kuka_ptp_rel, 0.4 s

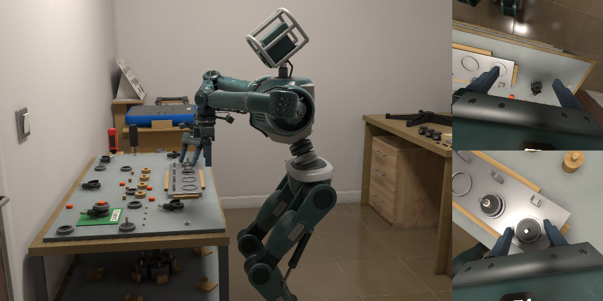R joints 106 41 -124 124 -118 42 49, 427 -88 58, 34 35 -87, 71 -70 0, 64. L joints 130 71 -122 122 -77 89 -133, 362 310 172, 0 0 -100, 0 100 0, 110. Torso joints 342. Base. Camera 448 1873 585, -9 -97 -24, -99 10 -2

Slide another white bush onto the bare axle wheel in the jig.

R: PTP_REL {A1 8.70, A2 4.82, A3 1.16, A4 -1.45, A5 13.53, A6 3.36, A7 -6.99}
R: GRIP(31.0)
L: PTP_REL {A1 0.11, A2 -0.08, A3 0.09, A4 -0.11, A5 0.18, A6 0.16, A7 -0.03}
SET_torso({t1 -1.4})
